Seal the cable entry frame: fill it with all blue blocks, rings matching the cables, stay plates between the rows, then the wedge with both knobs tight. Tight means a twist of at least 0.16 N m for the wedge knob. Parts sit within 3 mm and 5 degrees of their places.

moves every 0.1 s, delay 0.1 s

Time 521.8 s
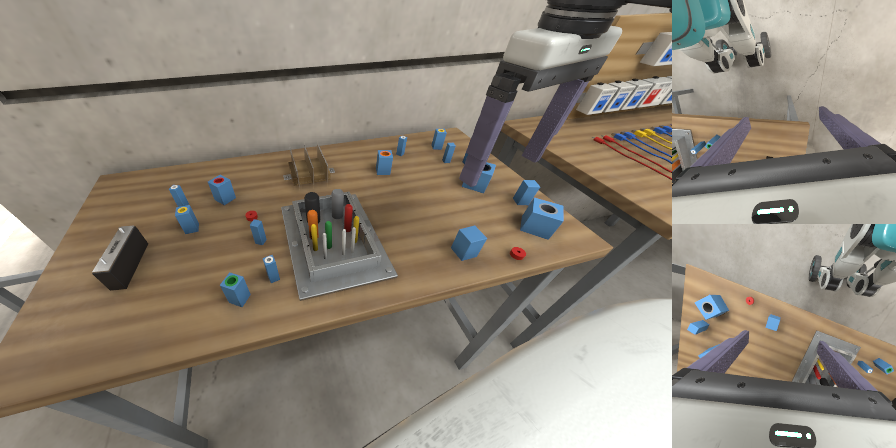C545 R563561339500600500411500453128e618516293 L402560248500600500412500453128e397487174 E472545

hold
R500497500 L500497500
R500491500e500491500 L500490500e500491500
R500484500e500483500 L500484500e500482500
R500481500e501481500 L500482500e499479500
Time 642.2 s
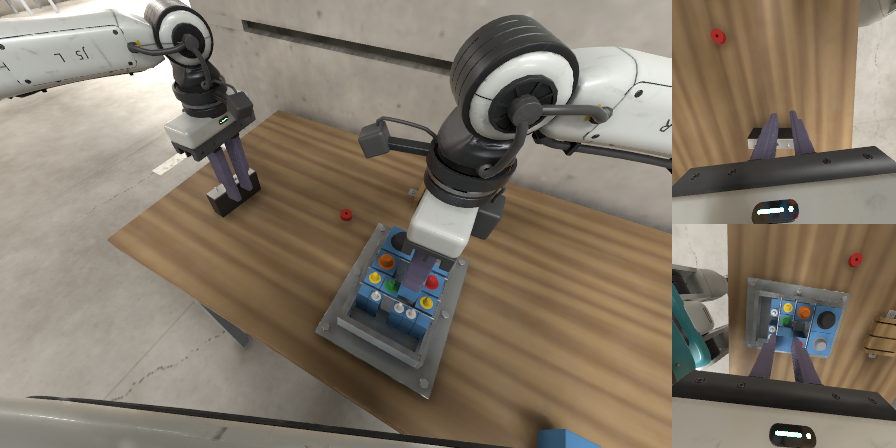C552 R529592296500600499549500587028e602534285 L453598345500600500452500413022e397527295 E505552

R501520500
R500525500
R499525500
R500522500
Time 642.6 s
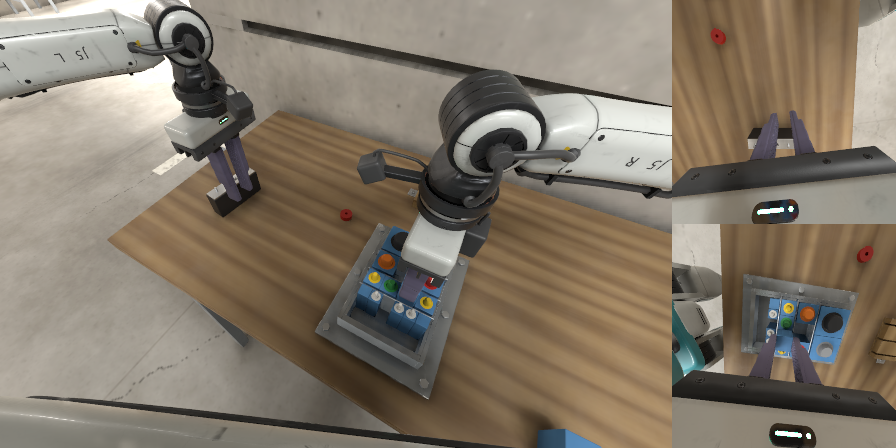C552 R529602296500600499549501587028e603540284 L453598345500600500452500413022e397527295 E505552

R500513500
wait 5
R499500500500500500510
R499500500500500500504
hold
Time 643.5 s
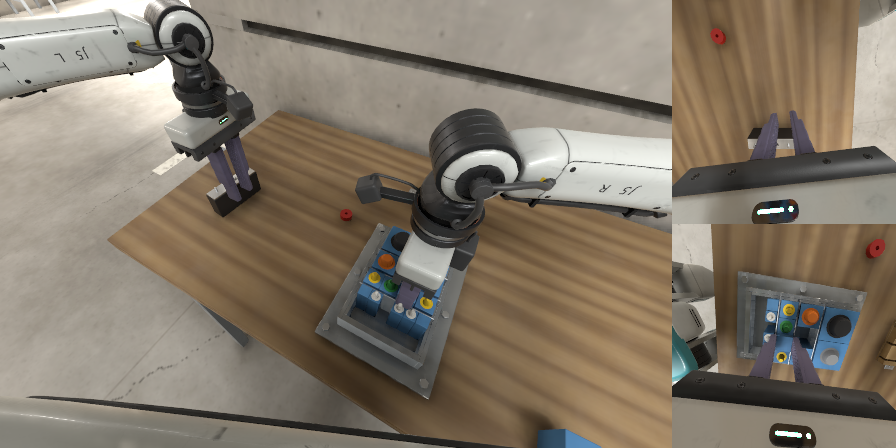C552 R529606296501600499549500587028e603542284 L453598345500600500452500413022e397527295 E505552

hold
hold
R499501498500500500500
hold
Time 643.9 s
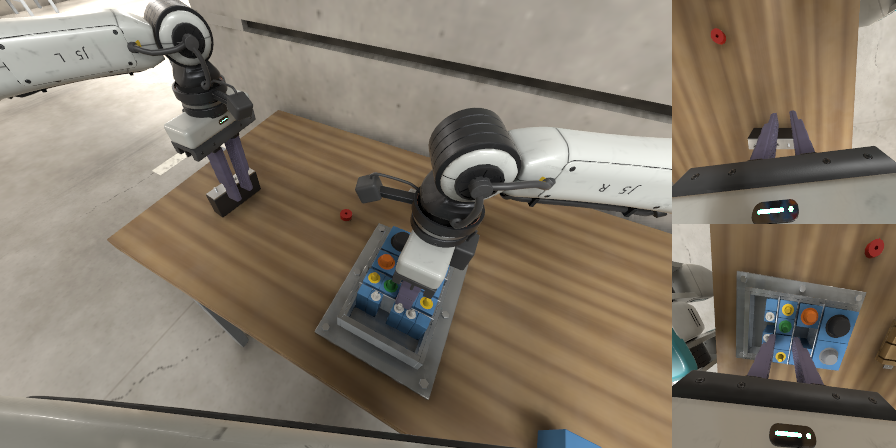C552 R529606296501600500549500587032e603542284 L453598345500600500452500413022e397527295 E505552

R499491498
R500476498
R513472497
R534483497
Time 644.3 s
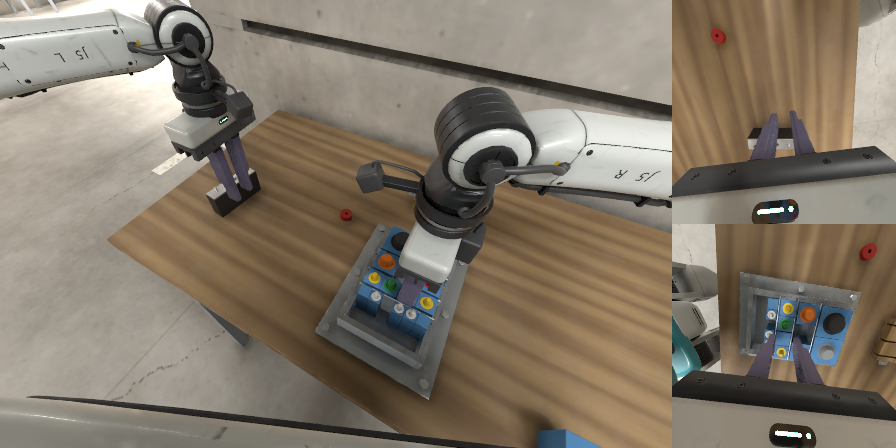C552 R530600296501600500548500587032e603540284 L453598345500600500452500413022e397527295 E505552

R549494497
R553498497500501500500
R552498496e539496456
R552499496499501500500
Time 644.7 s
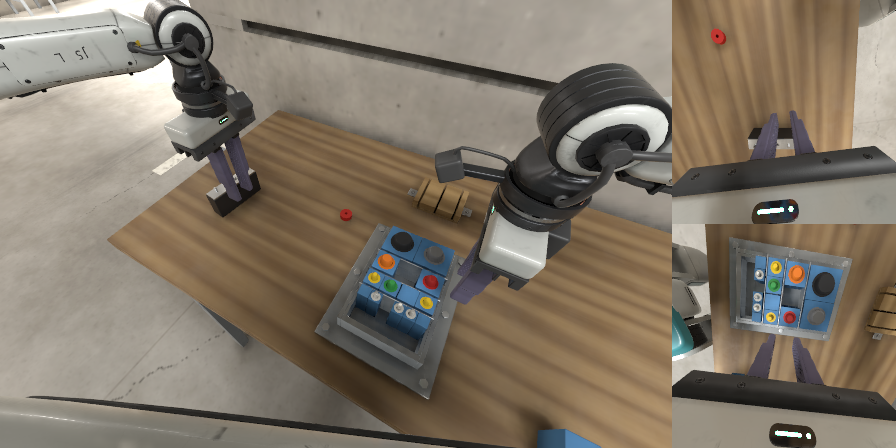C552 R553597294500600500549500587032e622537266 L453598345500600500452500413022e397527295 E505552

R552499497499501500500
R552500497500501499503
R552500497500501499500
R552499496
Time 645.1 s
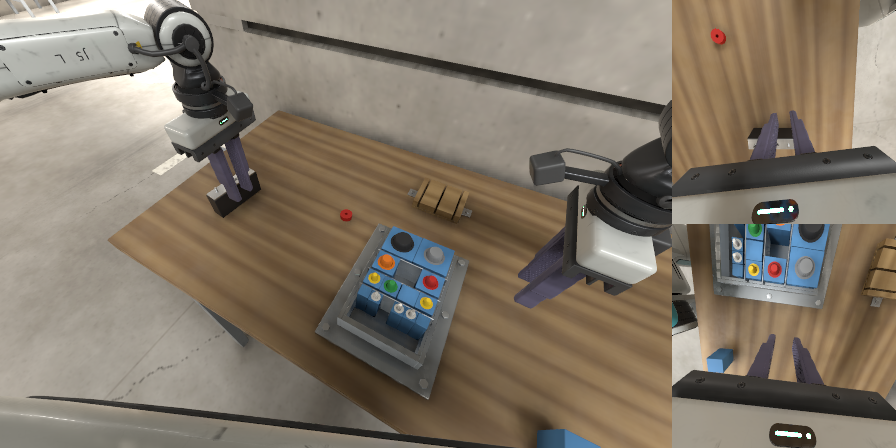C552 R573597293500600500550500586033e631537250 L453599345500600500452500413022e397527295 E505552

R552499497
R552500497500501499500
R552501497
R552500497500501500500
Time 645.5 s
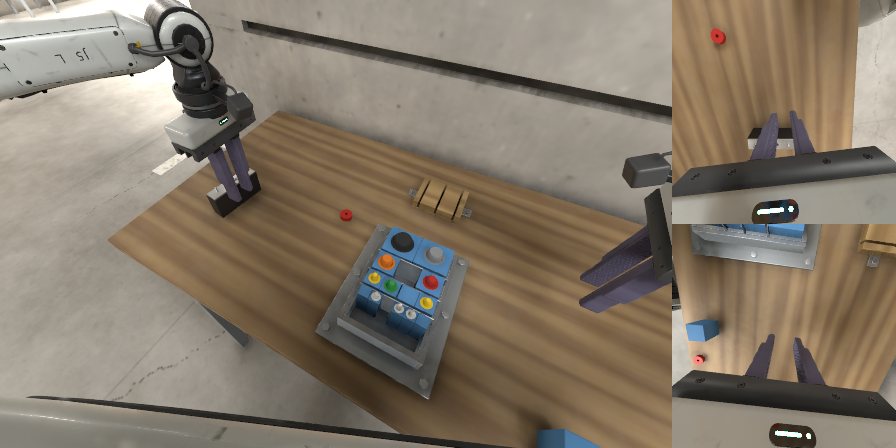C552 R599597291500600500551500586035e637537227 L453599345500600500452500413022e397527295 E505552

R552500497
R551501496
R551502496500501499500
R552502497
